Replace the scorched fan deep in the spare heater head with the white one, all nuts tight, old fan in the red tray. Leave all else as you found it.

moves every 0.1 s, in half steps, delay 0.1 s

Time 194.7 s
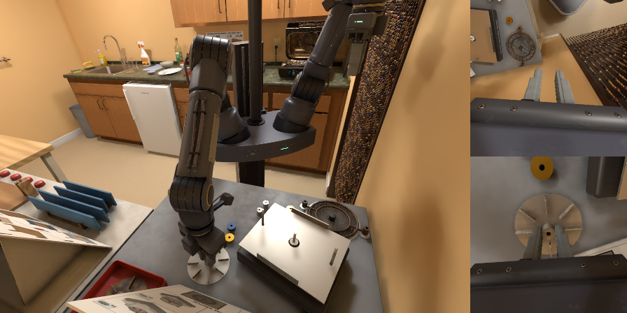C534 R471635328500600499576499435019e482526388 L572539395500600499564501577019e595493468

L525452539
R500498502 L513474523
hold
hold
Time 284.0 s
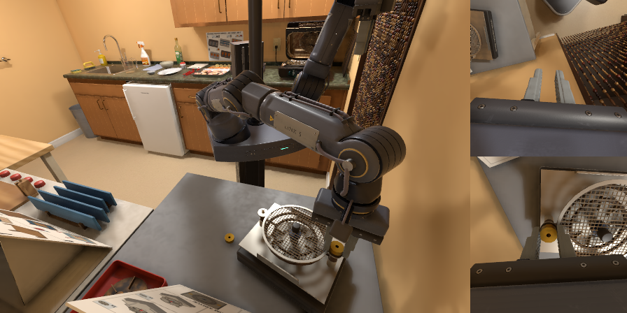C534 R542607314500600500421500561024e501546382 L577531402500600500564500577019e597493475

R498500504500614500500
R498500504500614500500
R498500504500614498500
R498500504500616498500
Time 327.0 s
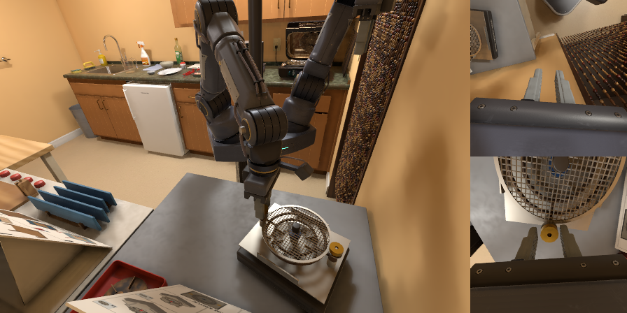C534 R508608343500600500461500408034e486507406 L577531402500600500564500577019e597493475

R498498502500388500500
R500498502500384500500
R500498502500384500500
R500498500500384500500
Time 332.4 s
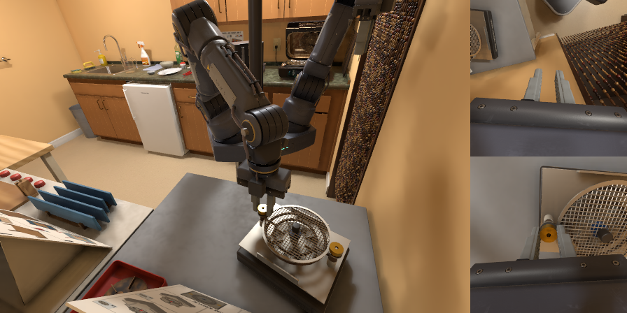C534 R508608343500600499580500440025e474509402 L577531402501600500564500577019e597493475

R498498504500616498500
R498498504500616498500
R498498504500614500500
R500498504500608500500
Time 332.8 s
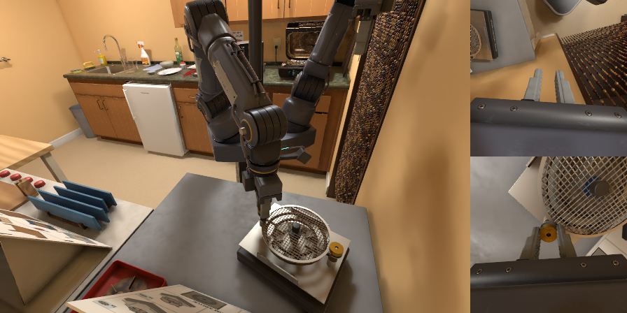C534 R508608343500600499508499400025e481507404 L577531402501600500564500577019e597493475

R500498504500598500500
R500498502500562500500
hold
hold
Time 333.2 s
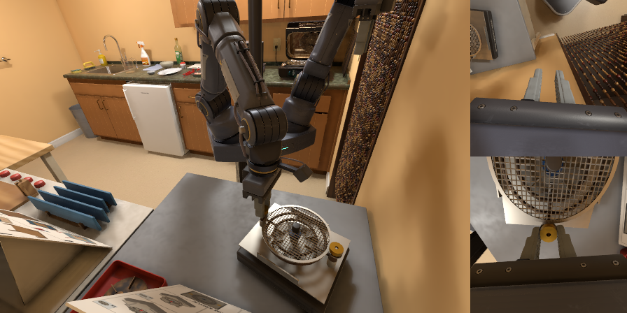C534 R508608343500600499446499416024e487507406 L577531402501600500564500577019e597493475

hold
hold
R500498502500500500500
hold
hold
R500498502500500500510
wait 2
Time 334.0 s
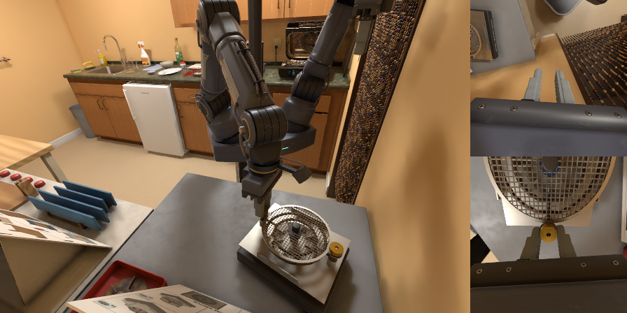C534 R508608343500600500444500417026e487507406 L577531402501600500564500577019e597493475

R500498502
R500498502500478500500
R498498502500438500500
R498498500500406500500
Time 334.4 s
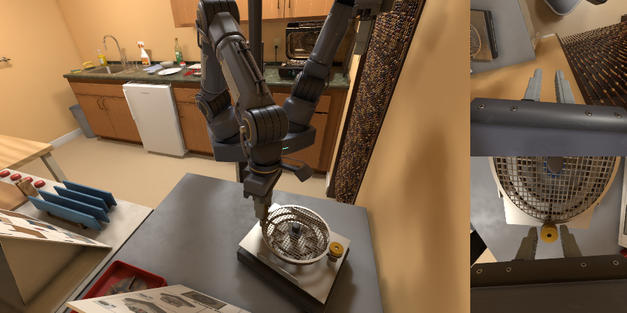C534 R508608343500600500454500411034e487507406 L577531402500600500564500577019e597493475

R498500500500392500500
R498500502500390500500
R498498502500384500500e462506484
R498498502500386500500
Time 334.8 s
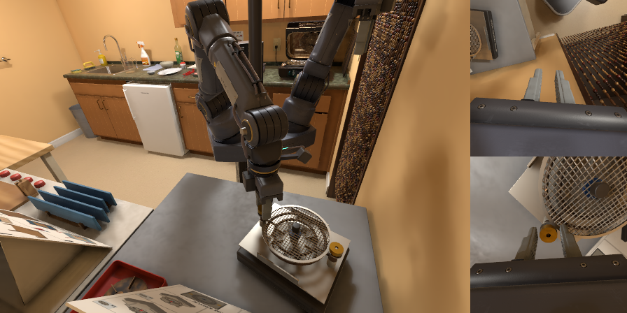C534 R508608343500600500530500405034e481508404 L577531402500600500564500577019e597493475

R498498502500386500500
R500500502500386500500
R500498502500386500500
R498498502500386500500
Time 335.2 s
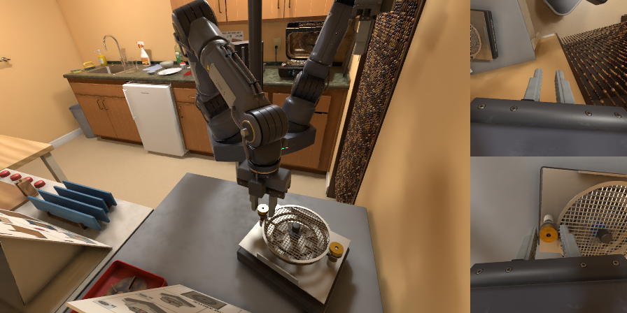C534 R508608343500600500591500458034e474509401 L577531402500600500564500577019e597493475

R498498502500386500500
R500500502500386500500
R500500502498384500500
R500498502498386500500
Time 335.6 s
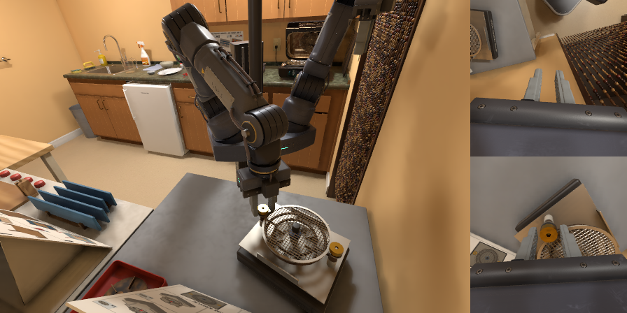C534 R508608343500600500592500539034e468511399 L577531402500600500564500577019e597493475

R500498502500384500500
R500498502500384502500e472520485
R498500502500386502500
R498500502500388500500
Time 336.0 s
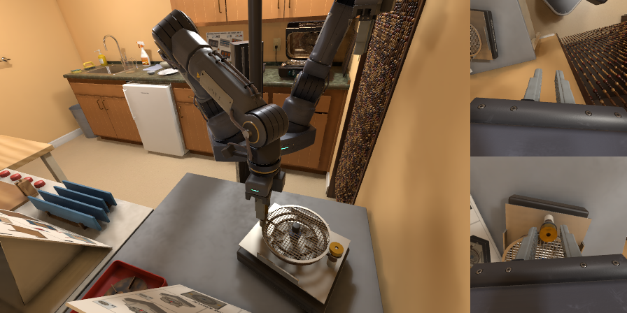C534 R508608343500600500533500594034e462514397 L577531402500600500564500577019e597493475

R500498502500384500500
R500498502500384500500
R500498502500386500500
R498500502500386500500
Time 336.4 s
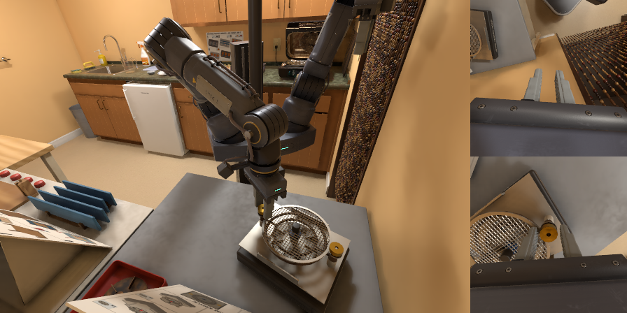C534 R508608343500600500452500588034e458518395 L577531402500600500564500577019e597493475

R500500502498384500500
R500500502500388500500
R500498502500394500500
R498498502500420500500
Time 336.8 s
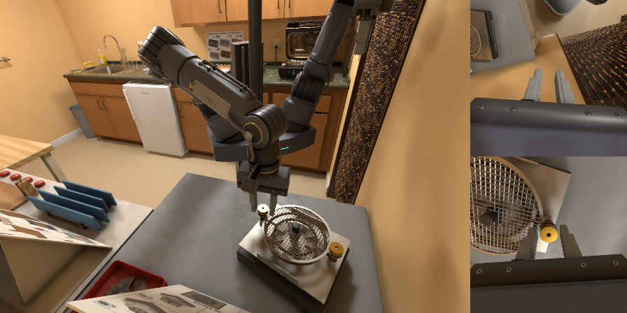C534 R508608343500600500403500524034e454521392 L577531402500600500564500577019e597493475

R498498502500460500500
hold
hold
R500500502500502500466
hold
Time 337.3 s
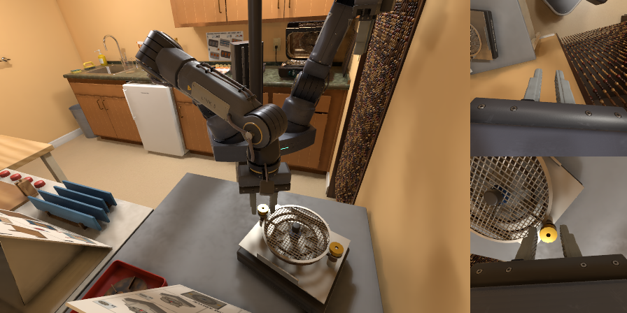C534 R508608343500600500400500498034e452523392 L577531402501600500564500577019e597493475

hold
hold
hold
hold
R500498502498522500500e498502500
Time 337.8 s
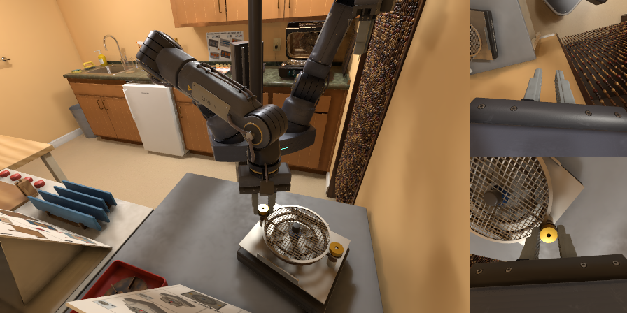C534 R508608343500600500400500498026e452523392 L577531402501600500564500577019e597493475

R500498502498560500500
R500498502500592500500
R500498502500610498500
R500498502500614498500
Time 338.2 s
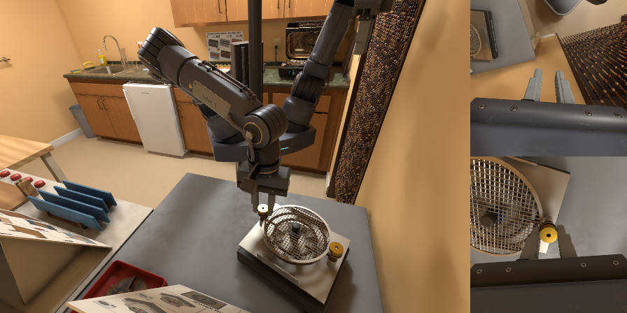C534 R508608343500600500410500544026e453522392 L576531402501600500564500577019e597493475

R500498502500616500500
R500498502500612500500
R500498502500616500500
R500498502500614500500
